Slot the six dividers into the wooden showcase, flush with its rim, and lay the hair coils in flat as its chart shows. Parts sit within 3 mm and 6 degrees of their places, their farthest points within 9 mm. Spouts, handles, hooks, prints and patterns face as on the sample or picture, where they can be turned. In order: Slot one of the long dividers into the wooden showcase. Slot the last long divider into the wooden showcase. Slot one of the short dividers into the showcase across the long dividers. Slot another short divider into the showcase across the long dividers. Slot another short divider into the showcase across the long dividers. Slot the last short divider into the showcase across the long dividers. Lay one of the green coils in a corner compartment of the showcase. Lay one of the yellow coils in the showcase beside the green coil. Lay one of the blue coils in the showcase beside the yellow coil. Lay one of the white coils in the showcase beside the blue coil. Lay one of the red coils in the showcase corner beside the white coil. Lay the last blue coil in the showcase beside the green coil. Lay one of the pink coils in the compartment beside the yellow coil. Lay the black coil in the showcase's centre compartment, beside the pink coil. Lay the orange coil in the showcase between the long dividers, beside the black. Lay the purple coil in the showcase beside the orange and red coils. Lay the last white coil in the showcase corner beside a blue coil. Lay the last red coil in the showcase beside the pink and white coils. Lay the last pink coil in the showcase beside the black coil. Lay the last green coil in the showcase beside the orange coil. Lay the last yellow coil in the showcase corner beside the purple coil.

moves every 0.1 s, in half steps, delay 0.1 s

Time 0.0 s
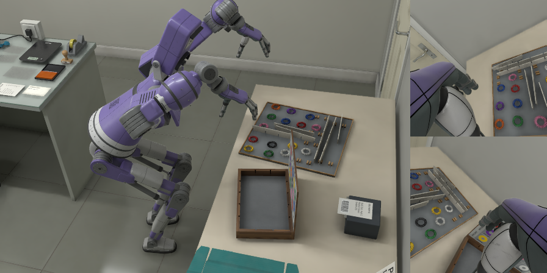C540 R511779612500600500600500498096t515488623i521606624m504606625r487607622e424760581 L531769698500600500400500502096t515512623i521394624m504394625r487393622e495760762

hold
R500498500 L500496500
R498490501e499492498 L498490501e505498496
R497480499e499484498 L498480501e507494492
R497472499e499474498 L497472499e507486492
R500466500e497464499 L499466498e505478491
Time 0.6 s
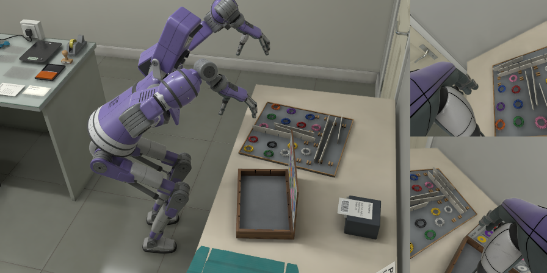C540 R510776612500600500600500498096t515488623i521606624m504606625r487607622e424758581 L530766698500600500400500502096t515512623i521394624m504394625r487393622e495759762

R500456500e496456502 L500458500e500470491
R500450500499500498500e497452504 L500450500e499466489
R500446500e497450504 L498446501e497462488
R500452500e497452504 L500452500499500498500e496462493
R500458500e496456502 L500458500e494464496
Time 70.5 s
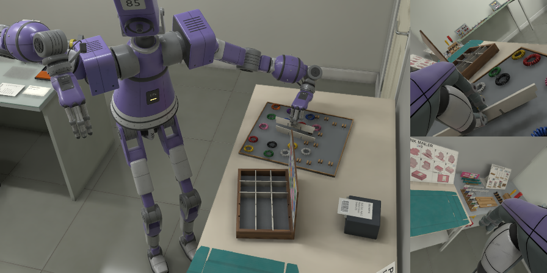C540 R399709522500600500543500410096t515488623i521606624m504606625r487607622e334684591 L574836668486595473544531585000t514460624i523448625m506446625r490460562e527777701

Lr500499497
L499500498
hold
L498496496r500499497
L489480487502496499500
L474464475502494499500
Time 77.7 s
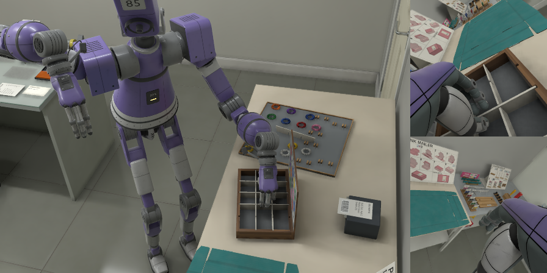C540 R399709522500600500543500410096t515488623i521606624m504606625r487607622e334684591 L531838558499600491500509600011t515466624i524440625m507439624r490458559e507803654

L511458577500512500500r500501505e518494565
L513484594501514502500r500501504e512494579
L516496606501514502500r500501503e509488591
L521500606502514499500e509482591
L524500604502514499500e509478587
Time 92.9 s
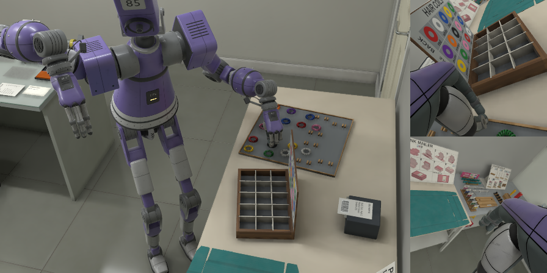C540 R399709522500600500543500410096t515488623i521606624m504606625r487607622e334684591 L545831631502600493475508597000t516463622i517446623m506457573r490460565e492793711

L517500612504476500500t500500501i500499500
L517500612504472503500t500506502i499492502m500500501r500500501e445476534
L518500614504470503500e446478526
L517502612504470503500e452480521
L516502610504468503500
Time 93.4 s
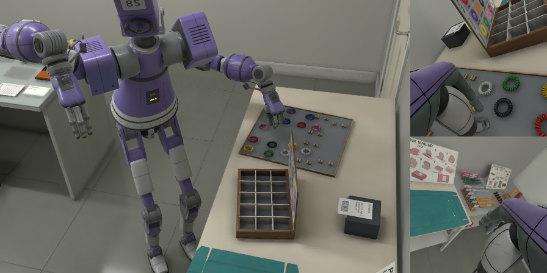C540 R399709522500600500543500410096t515488623i521606624m504606625r487607622e334684591 L550831661502600496453505588004t515467624i516439625m506456574r490460566e478786722

L517504612504466503500
L518510609504468503500
L515522604504468503500
L512538574503474501500
L507548546503480501500
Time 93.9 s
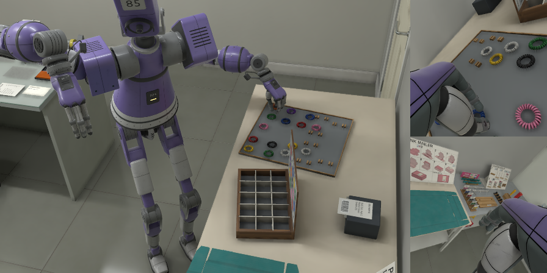C540 R399709522500600500543500410096t515488623i521606624m504606625r487607622e334684591 L554835689500600499429501571004t515467624i516439625m506457574r490460566e469781726

L502534517503488501500
L500514504
hold
hold
L500510500
L498520501
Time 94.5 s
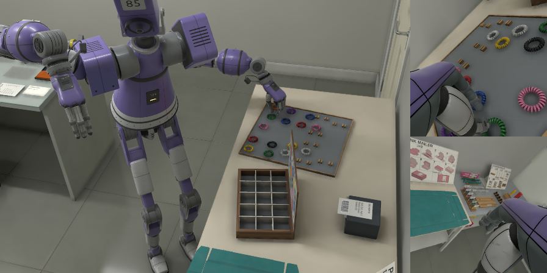C540 R399709522500600500543500410096t515488623i521606624m504606625r487607622e334684591 L555840693500600500424500565004t515467624i516439625m506457574r490460566e467783724

L498526501
L500526500
L500522500
L500514500
L500506500
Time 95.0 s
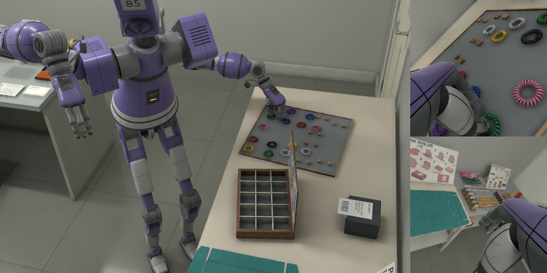C540 R399709522500600500543500410096t515488623i521606624m504606625r487607622e334684591 L555846693500600500424500566004t515467624i516439625m506457574r490460566e467785722

hold
hold
Lt500496500i500502500
Lt500495500i500504500
Li500504500
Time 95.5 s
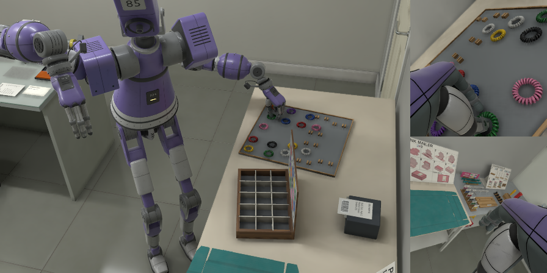C540 R399709522500600500543500410096t515488623i521606624m504606625r487607622e334684591 L555847693500600500425500566002t515465625i516440625m506457574r490460566e467785722

Lt500498500i500501500
Lt500495499i501504499m500500498r500500499
Lm500500497r500500497
Lm500500497
Lt500496499i500504499m500500497r500500497
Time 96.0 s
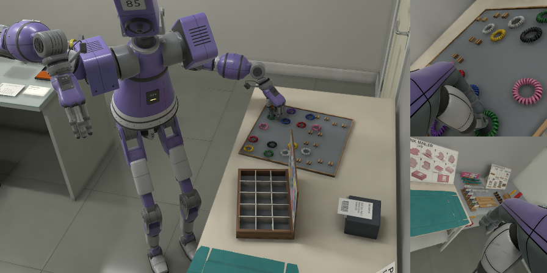C540 R399709522500600500543500410096t515488623i521606624m504606625r487607622e334684591 L555847693500600500424500566000t516462625i516443625m506456572r490459564e467785722

Lm500500497r500499498
L500494500r500499498
L500484500t500495498
L500468500
L500458500
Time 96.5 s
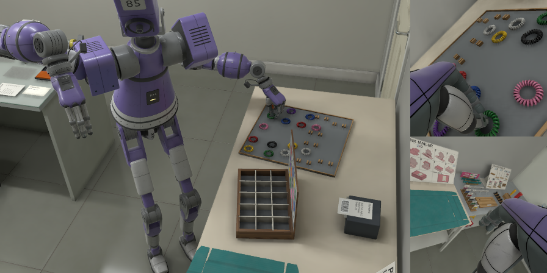C540 R399709522500600500543500410096t515488623i521606624m504606625r487607622e334684591 L555845693500600500424500565000t516461624i516443625m506456569r490459561e467785723

L500468500t500496499
hold
hold
hold
L497478488e497500499
